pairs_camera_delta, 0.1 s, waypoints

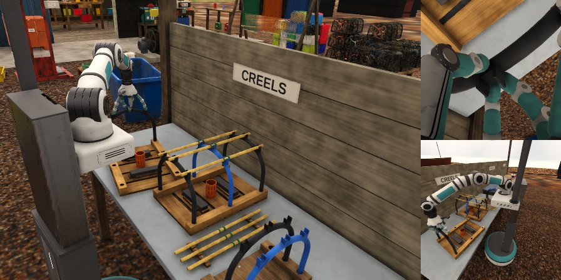R -472 -182 1843, -5 89 46, -43 -43 79, 17, tips 0 -17 145, 89 -29 145, 7 14 145, -8 14 145, -89 -29 145. Base. Camera 967, 3 -89 -45

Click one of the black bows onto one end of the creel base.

position x=+0 y=+1 z=+0 rotation rx=-0.2 ry=+0.0 rz=+0.0 grip=+12 thumb thumb_x=+0 thumb_y=-8 thumb_z=+0 index index_x=+9 index_y=-2 index_z=-5 middle middle_x=+5 middle_y=+5 middle_z=+0 ring ring_x=-5 ring_y=+6 ring_z=+0 little little_x=-9 little_y=-3 little_z=-5 | base forward=+0 left=+0 turn_left=+0.0
